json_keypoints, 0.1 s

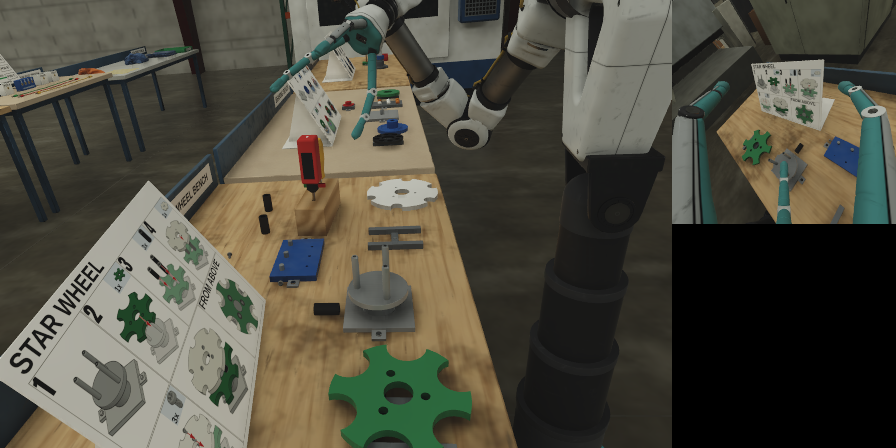R 438 -73 366, 44 76 -47, 26 -61 -74, 175, tips 0 -96 200, 83 48 200, -83 48 200. Base. Camera 265 684 515, 19 -87 -45, -98 -17 -9
{"arm": {"points": [384.6, -164.6, 422.7, 412.0, -13.3, 438.5, 463.0, -132.9, 293.4], "thumb": [0.0, -96.2, 199.6], "index": [83.2, 48.0, 199.6], "middle": [-83.2, 48.0, 199.6]}, "base": [0.0, 0.0, 0.000]}

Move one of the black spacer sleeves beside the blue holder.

{"arm": {"points": [382.4, -96.9, 426.7, 392.4, 56.8, 440.6, 444.8, -56.8, 291.1]}, "base": [-0.1, 0.1, 0.000]}
